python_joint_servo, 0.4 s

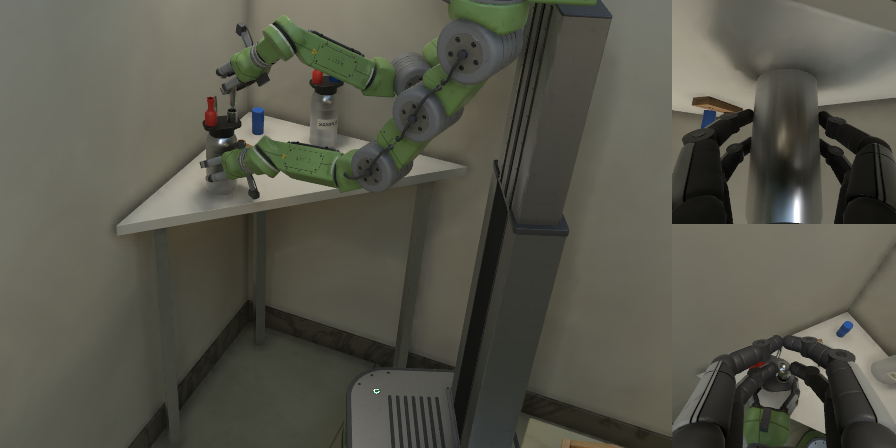R joints -12 -29 73 72 108 105 -73, 554 -265 1107, 51 -54 -67, -73 -69 0, 0, tips 18 -8 144, 18 6 142, -18 13 146, -18 -16 146. L joints -36 29 -11 60 45 -31 -126, 573 -248 885, 49 -69 -54, 82 58 0, 67, tips 18 43 146, 18 -40 147, -18 -40 147, -18 43 147. Torso joints 829. Base. Camera 359 1517 1942, -3 -82 -57, -100 0 6
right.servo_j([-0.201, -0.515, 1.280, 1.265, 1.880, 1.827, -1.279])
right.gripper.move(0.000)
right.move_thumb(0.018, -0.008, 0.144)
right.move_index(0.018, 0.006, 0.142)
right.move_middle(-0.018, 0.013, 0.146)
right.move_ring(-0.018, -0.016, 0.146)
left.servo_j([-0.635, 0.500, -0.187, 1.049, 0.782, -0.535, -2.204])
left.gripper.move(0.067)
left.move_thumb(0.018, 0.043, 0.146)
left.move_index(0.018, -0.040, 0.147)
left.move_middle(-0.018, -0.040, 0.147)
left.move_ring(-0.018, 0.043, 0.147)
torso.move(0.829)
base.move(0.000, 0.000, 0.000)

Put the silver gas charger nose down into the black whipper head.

right.servo_j([-0.201, -0.512, 1.257, 1.259, 1.892, 1.810, -1.258])
right.move_thumb(0.018, -0.006, 0.143)
right.move_index(0.018, 0.004, 0.142)
right.move_middle(-0.018, 0.002, 0.141)
right.move_ring(-0.018, -0.004, 0.142)
left.servo_j([-0.635, 0.497, -0.187, 1.051, 0.788, -0.530, -2.213])
left.gripper.move(0.052)
left.move_thumb(0.019, 0.025, 0.144)
left.move_index(0.017, -0.010, 0.140)
left.move_middle(-0.019, -0.010, 0.140)
left.move_ring(-0.019, 0.009, 0.139)
